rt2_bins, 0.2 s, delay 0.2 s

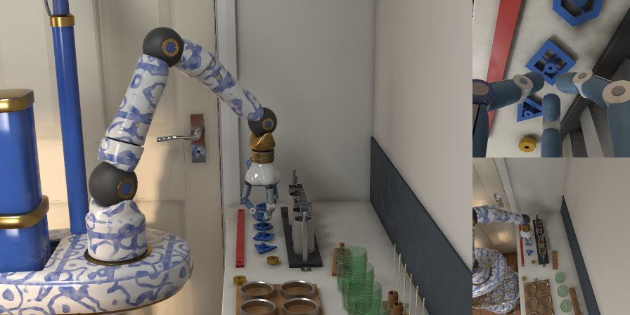R 412 202 66, -1 0 -100, 99 -17 -1, 13, tips 0 -16 145, 12 7 144, -12 7 144. Base. Camera 361 -1640 720, -1 97 -26, 100 0 -3

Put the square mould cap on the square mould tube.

0 128 128 125 128 128 128 216 128 128 128 128 128 128 128 128 128 128 128 128
